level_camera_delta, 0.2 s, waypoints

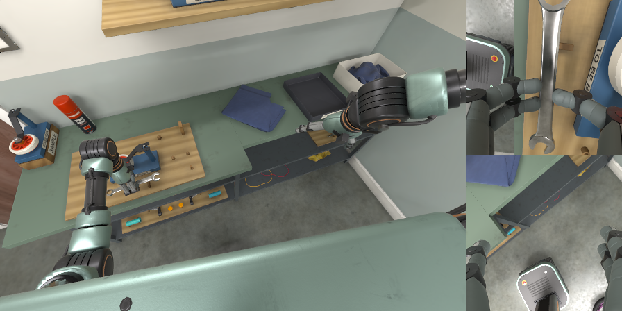R 272 447 349, 5 91 41, 96 7 -27, 126, tips 0 -75 146, 12 74 147, -12 74 147. L -390 693 297, 1 100 -4, -39 4 92, 10, tips 0 17 130, 12 -10 132, -12 -11 131. Base. Camera 1574, 0 85 53, 100 0 0

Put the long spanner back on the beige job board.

R500501500 L499499500500499499490t500494497i500504498m500505498 B500500500
